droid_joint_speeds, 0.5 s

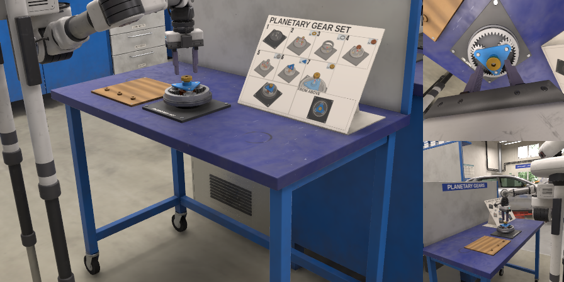R joints 85 110 -84 123 -70 84 150, 607 -136 125, 0 -1 -100, 93 -37 0, 48. Torso joints 585. Base. Camera -322 -1540 549, 54 75 -37, 80 -60 -4

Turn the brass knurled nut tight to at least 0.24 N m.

[-0.01, 0.00, 0.30, -0.13, 0.15, 0.29, -0.01, 0.57, 0.001, 0.000, 0.000, 0.000]
